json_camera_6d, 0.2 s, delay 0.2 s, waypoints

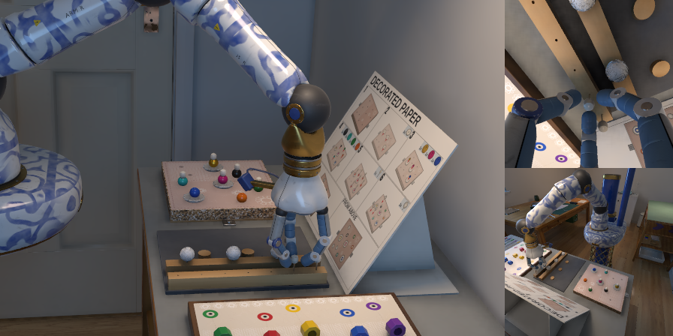R 69 143 1369, -5 93 37, 74 -21 63, 20, tips 0 -18 147, 16 9 146, -15 9 146. Base. Camera 1474, 5 -93 -37
{"arm": {"position": [0.069, 0.143, 1.369], "rotation": [-0.665, -0.305, 0.681, 0.745, -0.212, 0.633], "gripper": 0.020, "thumb": [0.000, -0.018, 0.147], "index": [0.016, 0.009, 0.146], "middle": [-0.015, 0.009, 0.146]}, "base": [0.000, 0.000, 0.000]}

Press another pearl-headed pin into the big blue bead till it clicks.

{"arm": {"position": [0.070, 0.143, 1.369], "rotation": [-0.665, -0.306, 0.681, 0.745, -0.212, 0.633], "gripper": 0.010, "thumb": [0.000, -0.011, 0.147], "index": [0.011, 0.007, 0.146], "middle": [-0.012, 0.007, 0.146]}, "base": [0.000, 0.000, 0.000]}
